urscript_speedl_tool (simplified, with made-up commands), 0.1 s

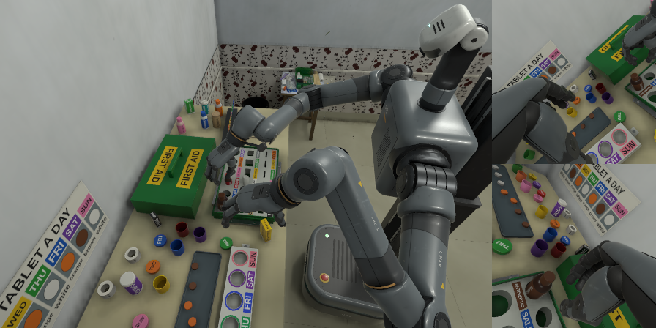R -95 698 597, -6 100 -2, -86 -6 -51, 23, tips 17 27 124, 25 66 125, 6 67 125, -13 40 67. L 10 536 341, 0 100 0, 97 0 -25, 96, tips 17 13 122, 29 -106 123, 6 -107 125, -18 -107 121. Base. Camera 833, -2 73 69, 100 2 0

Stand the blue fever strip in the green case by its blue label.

right: speedl(in_tool([-0.206, -0.120, -0.005, -0.08, -0.06, 0.26]), a=5)
right: rq_move(196)
right: set_thumb([0.000, 0.000, 0.000])
right: set_index([0.000, 0.000, 0.000])
right: set_middle([0.000, 0.000, 0.000])
right: set_ring([0.000, 0.000, 0.000])
left: speedl(in_tool([0.000, 0.000, 0.000, 0.00, 0.00, 0.00]), a=5)
left: rq_move(0)
left: set_thumb([0.000, 0.000, 0.000])
left: set_index([0.000, 0.000, 0.000])
left: set_middle([0.000, 0.000, 0.000])
left: set_ring([0.000, 0.000, 0.000])
set_base([0.000, 0.000, 0.00])
